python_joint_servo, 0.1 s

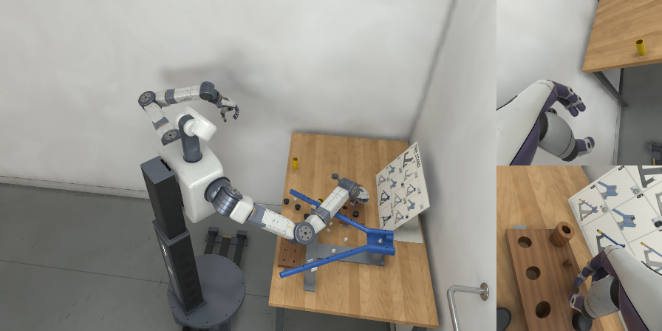R joints 49 39 -35 69 43 -64 15, 705 -373 856, 0 0 -100, 100 -4 0, 4, tips 14 33 124, 16 61 125, 7 44 65, -10 41 57, -22 41 52. L joints 104 86 -82 130 83 -76 38, 439 321 1085, 0 -1 -100, -99 15 0, 41, tips 15 -19 125, 23 -75 125, 7 -74 125, -10 -40 66, -21 -39 59. Torso joints 674. Base. Camera -468 -1176 2425, 40 59 -70, 81 -58 -3
right.servo_j([0.854, 0.683, -0.610, 1.207, 0.748, -1.118, 0.254])
right.gripper.move(0.004)
right.move_thumb(0.014, 0.033, 0.124)
right.move_index(0.016, 0.061, 0.125)
right.move_middle(0.007, 0.044, 0.065)
right.move_ring(-0.010, 0.041, 0.057)
right.move_little(-0.022, 0.041, 0.052)
left.servo_j([1.811, 1.495, -1.427, 2.273, 1.448, -1.329, 0.662])
left.gripper.move(0.041)
left.move_thumb(0.015, -0.019, 0.125)
left.move_index(0.023, -0.075, 0.125)
left.move_middle(0.007, -0.074, 0.125)
left.move_ring(-0.010, -0.040, 0.066)
left.move_little(-0.021, -0.039, 0.059)
torso.move(0.674)
base.move(0.000, 0.000, 0.000)

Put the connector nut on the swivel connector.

right.servo_j([0.861, 0.778, -0.559, 1.253, 0.875, -1.173, 0.137])
right.gripper.move(0.000)
right.move_thumb(0.018, 0.054, 0.116)
right.move_index(0.019, 0.041, 0.117)
right.move_middle(0.007, 0.045, 0.063)
right.move_little(-0.021, 0.041, 0.052)
left.servo_j([1.811, 1.494, -1.427, 2.274, 1.448, -1.330, 0.663])
left.gripper.move(0.040)
left.move_index(0.023, -0.074, 0.125)
